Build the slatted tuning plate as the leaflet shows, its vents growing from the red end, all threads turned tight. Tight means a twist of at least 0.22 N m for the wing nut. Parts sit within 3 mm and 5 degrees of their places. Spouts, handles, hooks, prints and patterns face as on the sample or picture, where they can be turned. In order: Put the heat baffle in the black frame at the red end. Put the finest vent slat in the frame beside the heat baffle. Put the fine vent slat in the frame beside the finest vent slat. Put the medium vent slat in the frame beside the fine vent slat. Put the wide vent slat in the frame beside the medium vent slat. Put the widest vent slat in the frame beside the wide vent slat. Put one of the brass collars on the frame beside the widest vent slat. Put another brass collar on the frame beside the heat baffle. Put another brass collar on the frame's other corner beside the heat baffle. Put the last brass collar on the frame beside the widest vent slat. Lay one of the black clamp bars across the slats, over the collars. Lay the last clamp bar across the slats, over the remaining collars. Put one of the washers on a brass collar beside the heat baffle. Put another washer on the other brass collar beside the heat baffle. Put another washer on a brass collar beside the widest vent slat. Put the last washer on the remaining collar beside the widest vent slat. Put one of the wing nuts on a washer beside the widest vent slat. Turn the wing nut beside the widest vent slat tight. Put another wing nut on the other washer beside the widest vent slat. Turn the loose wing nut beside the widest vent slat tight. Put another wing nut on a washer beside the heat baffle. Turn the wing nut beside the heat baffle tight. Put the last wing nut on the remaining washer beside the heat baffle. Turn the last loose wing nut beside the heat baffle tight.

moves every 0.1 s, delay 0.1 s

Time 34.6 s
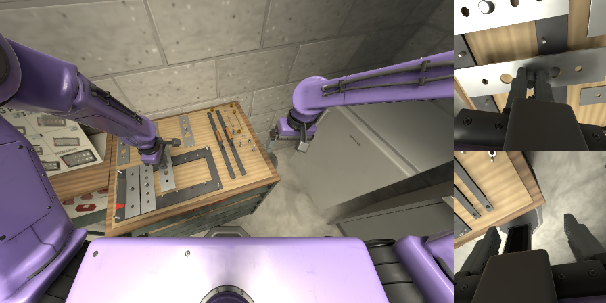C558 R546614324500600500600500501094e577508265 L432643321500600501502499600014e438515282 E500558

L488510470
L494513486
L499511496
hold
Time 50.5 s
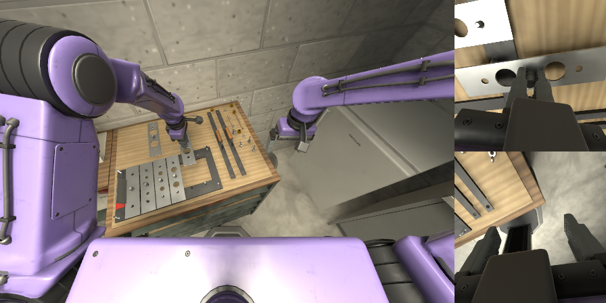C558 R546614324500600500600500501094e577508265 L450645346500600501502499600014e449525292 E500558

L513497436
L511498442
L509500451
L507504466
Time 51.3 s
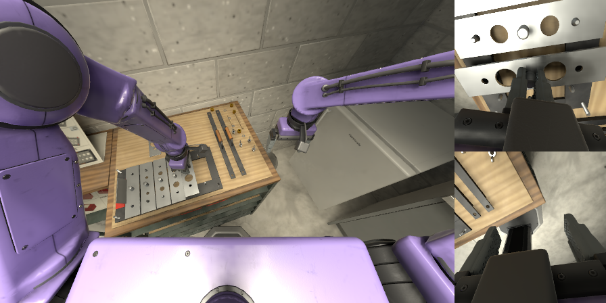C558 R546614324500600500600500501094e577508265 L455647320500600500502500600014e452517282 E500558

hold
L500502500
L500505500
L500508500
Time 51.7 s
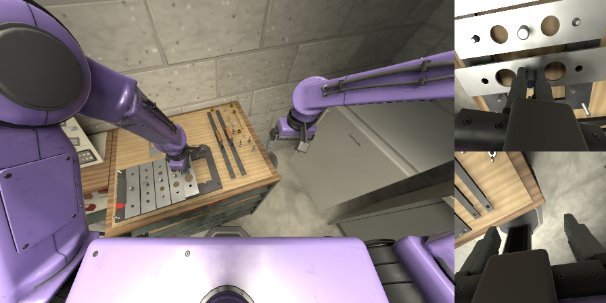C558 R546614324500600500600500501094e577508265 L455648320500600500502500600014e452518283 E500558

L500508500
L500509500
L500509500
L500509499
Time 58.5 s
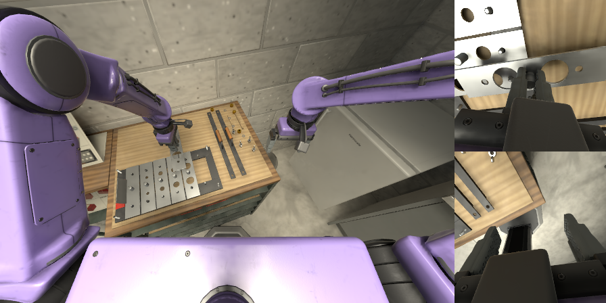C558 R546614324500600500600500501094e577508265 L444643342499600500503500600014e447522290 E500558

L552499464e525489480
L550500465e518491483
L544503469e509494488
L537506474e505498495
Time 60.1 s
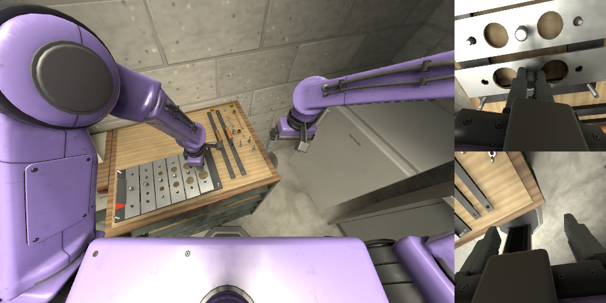C558 R546614324500600500600500501094e577508265 L469651325501600500503500600014e456522286 E500558

L500509500
L500507500
L500505500
hold
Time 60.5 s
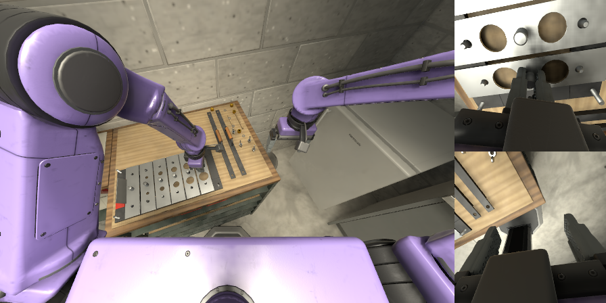C558 R546614324500600500600500501094e577508265 L469654325501600500503500600014e456524288 E500558

hold
L500500499500500500514
hold
hold
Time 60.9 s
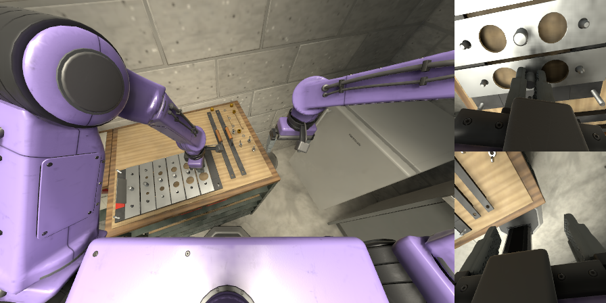C558 R546614324500600500600500501094e577508265 L469654325501600500503500600028e456524289 E500558

L500499500
R500500501500500500460 L500498500
R497503505500503500460 L500493500
R493506511500506500460 L498486500
R487511520500510500478 L488478500
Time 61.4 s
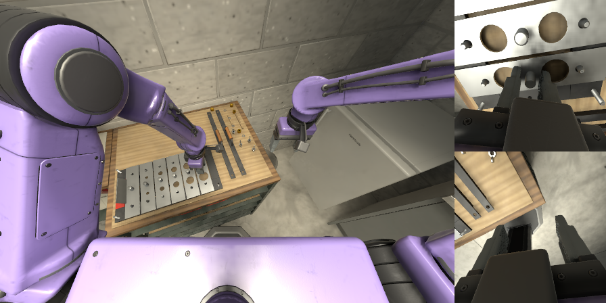C558 R545614325500600500600500499050e576508267 L469653325501600500503500600028e456523287 E500558

R483515528500514500500 L475474500
R478519536500517500500 L458475501
R475522541500520500500 L447477500
R473524544501522500500 L441480500
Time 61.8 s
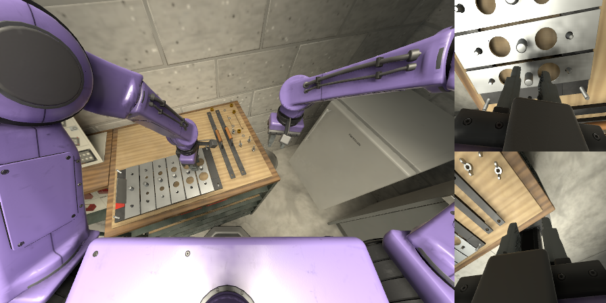C558 R539620335500600499598500482034e566513279 L459644325501600500503500600028e446516283 E500558

R473525545501523500500 L440480500500500501500
R473525545501523500500 L439480500e462489485
R474524545501522500500 L440480499e462490484
R474524545501522500500 L444482499
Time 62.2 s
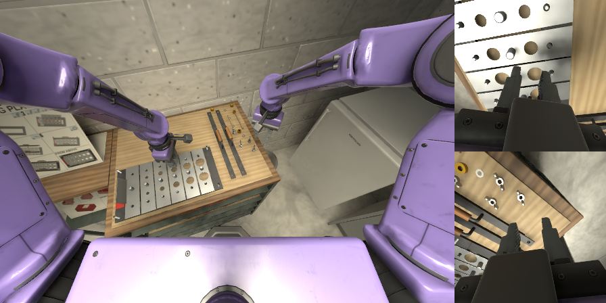C558 R530629351500600499590499456034e554523292 L438637324501600501503499600028e433511277 E500558

R473524545501522500500 L449484500
R473525545501522501500 L459487500
R474524544501522501500 L470490501
R477522540501520500500 L483494500
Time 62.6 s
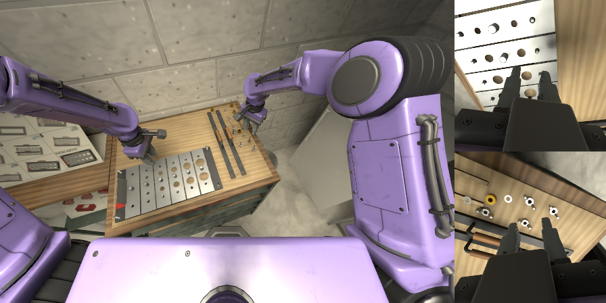C558 R521637367500600499575499434034e544539302 L421632324501600501503499600028e424510272 E500558

R481518534501517500500
R486514526501513500500
R491509518501509500500
R495504510501505500500
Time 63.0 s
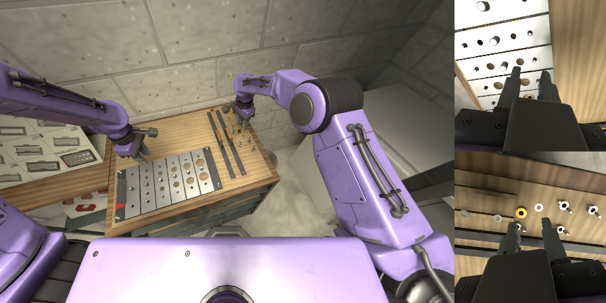C558 R514644378500600499560499420034e539554307 L418631324500600500503500600028e423510272 E500558

R498501504
hold
hold
hold
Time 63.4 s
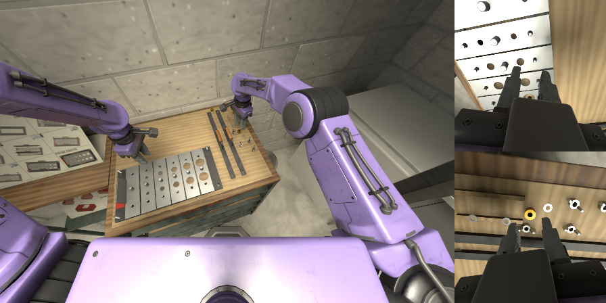C558 R513644380500600500558500418034e539555308 L418631324500600500503500600028e423510272 E500558

hold
R501505500
R500511500
R500518500
R500521501
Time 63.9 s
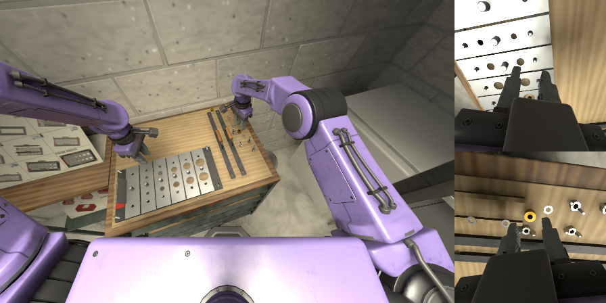C558 R513647380500600500558500418034e539556308 L418631324500600500503500600028e423510272 E500558

R500521500
R500519500501500500500
R500514500
R500510500
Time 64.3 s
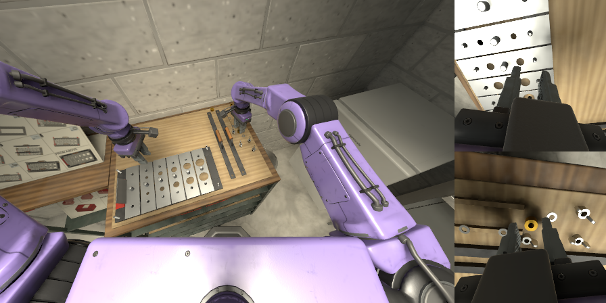C558 R513655380500600500558500418034e538562309 L418631324500600500503500600028e423510272 E500558

R500505500
hold
hold
R500500500500500500478
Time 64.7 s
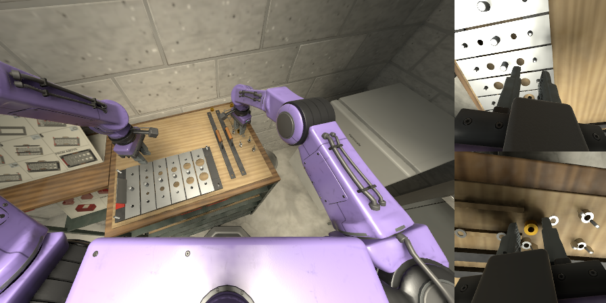C558 R513656380500600500558500418034e538563309 L418631324500600500503500600028e423510272 E500558

hold
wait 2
R500499500
R500492500500500500492
R500483499
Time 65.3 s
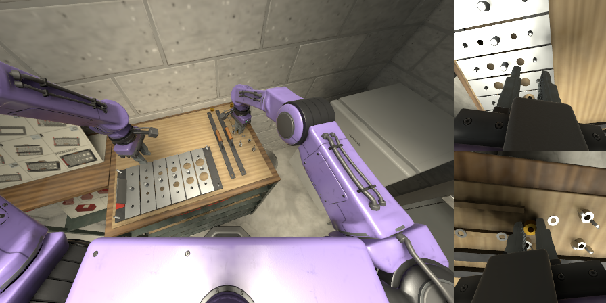C558 R513656380500600500558500418019e538563309 L418631324500600500503500600028e423510272 E500558

R499470495500499500500
R497463488500497500500e505464493
R492461474500494500500e508452487
R487466460499491500500e507448481
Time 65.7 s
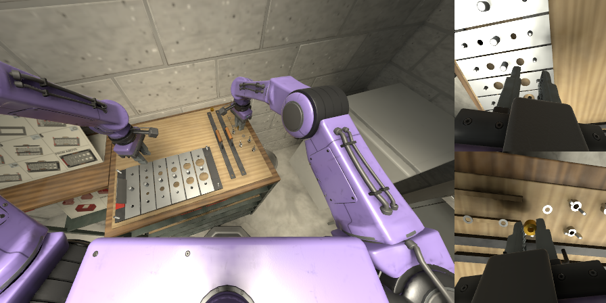C558 R512644376500600501560501420019e539551306 L418631324500600500503500600028e423510272 E500558

R482477447499488500500e501449476
R481488441499487500500e501456476
R480496438499486500500e503463478
R480498438499486500500e501468478
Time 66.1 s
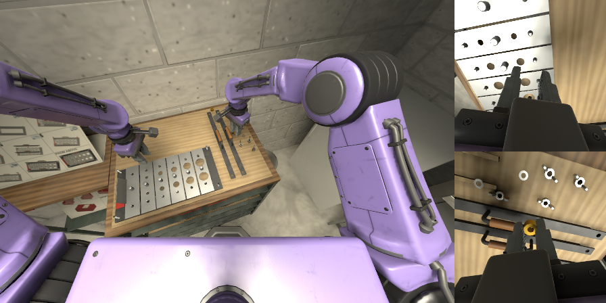C558 R506638360500600501570501429019e540537300 L418630324500600500503500600028e423510272 E500558

R479498438499486500500e497472476
R479498437499486500500
R479498437499486500500
R480498437499486500500e496480478
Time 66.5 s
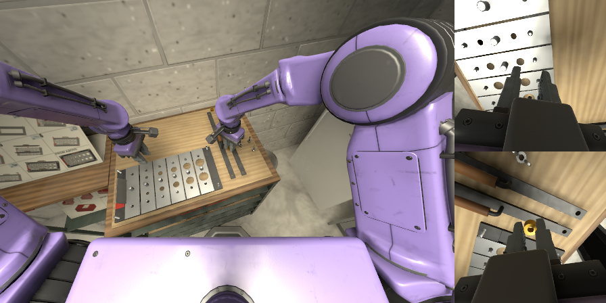C558 R498637335500600501582501443019e538524289 L418630324500600500503500600028e423510272 E500558

R480498438499487500500e499483481
R481499440499487500500e499486483
R483500447499488500500e499490488
R485502455499490500500e499494492
